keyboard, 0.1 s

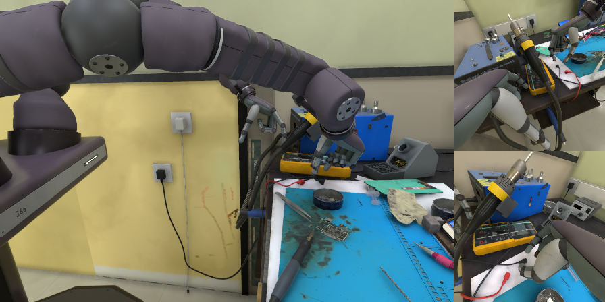R 228 259 620, -20 91 36, 86 -1 51, 12, tips 15 22 139, 15 63 140, 7 35 80, -9 32 70, -22 32 63. L 104 239 816, -7 92 -39, -99 0 17, 82, tips 15 25 137, 15 -109 141, 7 -35 80, -9 -32 70, -22 -31 62. Camera 477, -1 32 95, 100 3 0

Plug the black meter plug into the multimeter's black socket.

R> s1 L> d4 f7 s1
